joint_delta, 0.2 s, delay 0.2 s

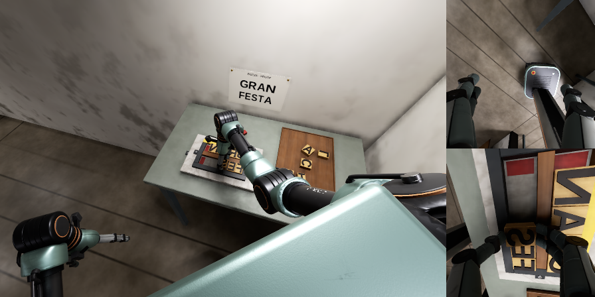R joints 28 0 60 5 -94 41, 540 -216 930, -10 9 -99, 75 -65 -14, 45, tips 0 -31 145, 12 31 147, -12 30 147. L joints -8 12 118 13 -109 96, 363 280 1001, 0 0 -100, 0 -100 0, 126, tips 0 75 145, 12 -74 147, -12 -74 147. Torso joints 924. Base. Camera 120 -29 1676, 53 -24 -81, -41 -91 0

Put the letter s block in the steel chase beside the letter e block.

R479493529470521503485t500514497i500489498m500489497 L500500500500500500500 B500500500
